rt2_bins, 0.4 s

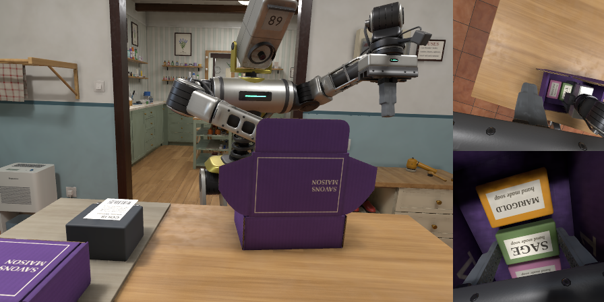R 477 -14 20, 0 0 -100, -99 11 0, 80. L 545 178 313, 25 -3 -97, -12 -99 0, 0. Base. Camera 1132 -299 355, -96 19 -21, 19 98 3

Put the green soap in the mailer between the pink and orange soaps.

0 128 128 128 128 128 128 36 128 128 128 128 128 128 254 128 128 128
